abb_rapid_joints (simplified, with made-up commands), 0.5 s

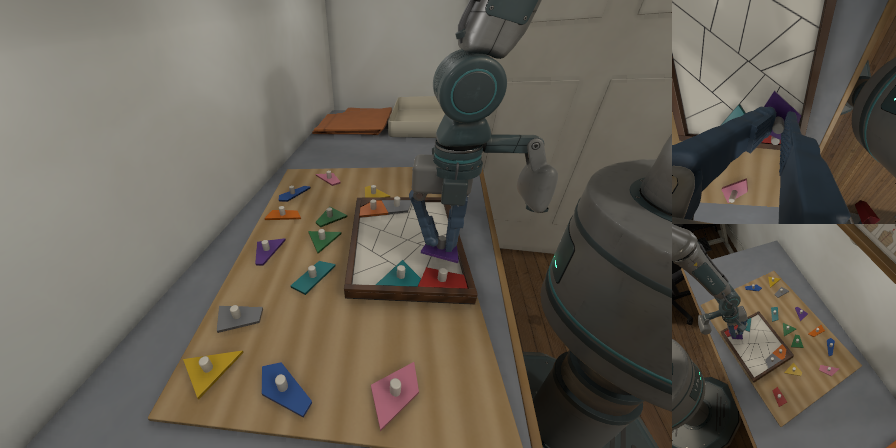R joints -31 25 137 2 19 -81, 336 184 81, -2 0 -100, -94 -34 2, 12. Torso joints 174. Base. Camera 222 606 428, 52 -62 -59, -80 -59 -8
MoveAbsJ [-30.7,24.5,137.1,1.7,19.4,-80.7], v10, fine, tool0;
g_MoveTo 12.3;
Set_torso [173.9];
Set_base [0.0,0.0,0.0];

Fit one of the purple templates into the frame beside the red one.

MoveAbsJ [-29.7,27.8,138.1,1.7,15.6,-87.7], v60, fine, tool0;
g_MoveTo 8.5;
Set_base [0.2,-0.2,0.0];
